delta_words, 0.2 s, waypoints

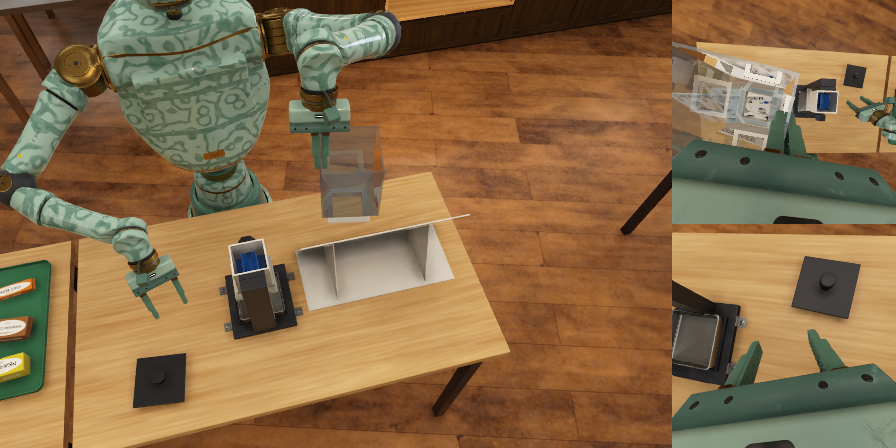R -407 1194 537, 29 84 -45, -84 0 -55, 65. L -25 788 665, 1 94 -35, -100 -1 -6, 3. Base. Camera 2109, 1 84 55, 100 -1 0

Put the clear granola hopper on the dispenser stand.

R right 0 tipaway 0 L up 1 away 1 tipaway 0 close 3 B502459548
